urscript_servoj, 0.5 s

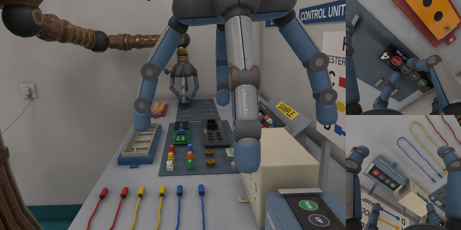R joints 58 95 -83 93 95 -96 -55, 712 -392 253, 0 0 -100, 0 100 0, 195, tips 0 -110 179, 109 0 179, 0 109 179, -109 0 179. L joints 82 78 -91 87 77 -88 5, 600 676 44, 0 0 -100, -100 0 0, 31, tips 0 26 179, 135 0 166, 0 -25 179, -138 0 164. Torso joints 270. Base. Camera 676 -718 351, -10 96 -28, 99 8 -7
servoj([1.0159, 1.6571, -1.4525, 1.6253, 1.6630, -1.6817, -0.9514]) # right
rq_move(0) # right
set_thumb([0.000, -0.110, 0.179]) # right
set_index([0.109, 0.000, 0.179]) # right
set_middle([0.000, 0.109, 0.179]) # right
set_ring([-0.109, 0.000, 0.179]) # right
servoj([1.4341, 1.3573, -1.5841, 1.5151, 1.3524, -1.5417, 0.0841]) # left
rq_move(214) # left
set_thumb([0.000, 0.026, 0.179]) # left
set_index([0.135, 0.000, 0.166]) # left
set_middle([0.000, -0.025, 0.179]) # left
set_ring([-0.138, 0.000, 0.164]) # left
set_torso([0.270])
set_base([0.000, 0.000, 0.0000])

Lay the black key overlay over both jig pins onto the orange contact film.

servoj([1.0155, 1.6576, -1.4521, 1.6241, 1.6635, -1.6823, -0.9521]) # right
servoj([1.5641, 1.3778, -1.5871, 1.8084, 1.3743, -1.6015, 0.2580]) # left
rq_move(234) # left
set_thumb([0.000, 0.022, 0.177]) # left
set_index([0.132, 0.000, 0.168]) # left
set_middle([0.000, -0.020, 0.176]) # left
set_ring([-0.131, 0.000, 0.168]) # left
set_torso([0.269])
set_base([0.000, 0.000, -0.0002])
